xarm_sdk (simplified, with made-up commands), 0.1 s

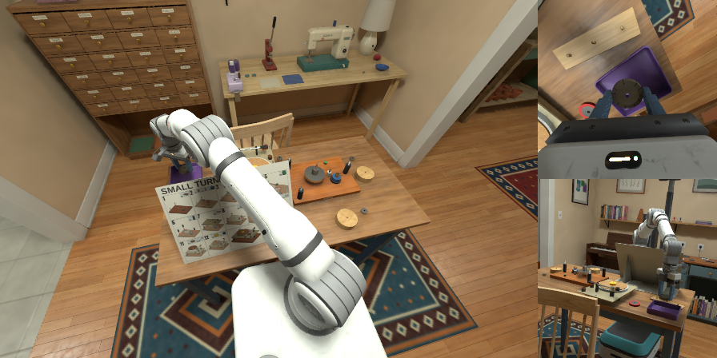R 654 400 879, 0 0 -100, 46 89 0, 54. Base. Head -11 51. Camera -2 136 1546, 61 -11 -78, -18 -98 0
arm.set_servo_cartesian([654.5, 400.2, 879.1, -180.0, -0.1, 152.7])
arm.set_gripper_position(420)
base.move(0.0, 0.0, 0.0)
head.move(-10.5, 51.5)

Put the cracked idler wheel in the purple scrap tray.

arm.set_servo_cartesian([656.2, 400.5, 866.5, -180.0, -0.1, 152.7])
arm.set_gripper_position(344)
base.move(0.1, 0.0, 0.0)
